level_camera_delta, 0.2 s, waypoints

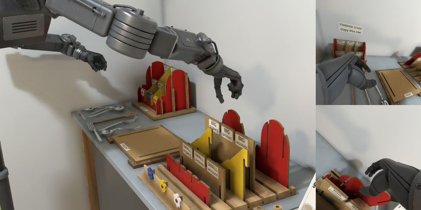R 189 383 1223, 8 100 4, 87 -9 48, 35, tips 13 16 105, 20 63 106, 5 65 105, -9 33 55, -18 33 50. L -266 389 1742, 34 60 -73, -89 -5 -45, 14, tips 13 -21 105, 13 -57 106, 5 -37 62, -8 -34 55, -18 -33 50. Base. Camera 612, -2 31 95, 100 6 0

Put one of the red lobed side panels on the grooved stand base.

R511524512501503500489t500508499i500493499m500494499r500500500l500500499 L500500500500500501501t500500500i500500499m500500501r499500500l500500499 B500500500
